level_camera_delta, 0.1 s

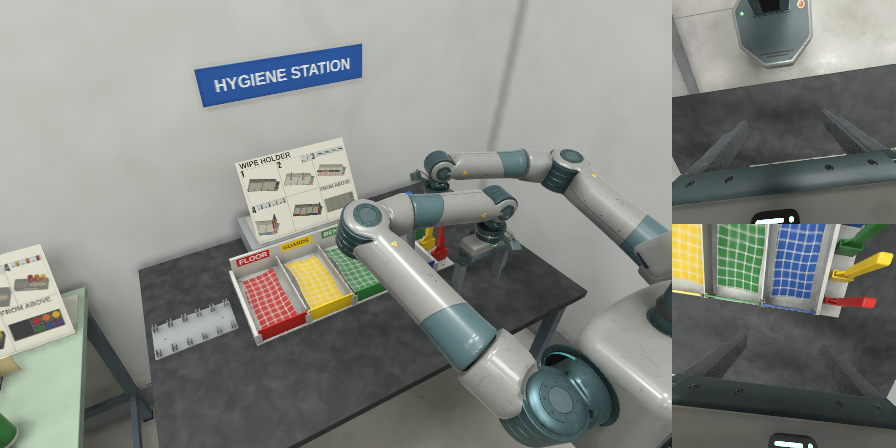R 261 769 928, 0 100 0, 89 0 45, 128. L 352 769 743, 0 100 0, -89 0 -45, 128. Base. Camera 982, -2 60 80, 100 4 0

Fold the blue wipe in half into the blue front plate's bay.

R500500501500500500501 L500500501500500500501 B464500501
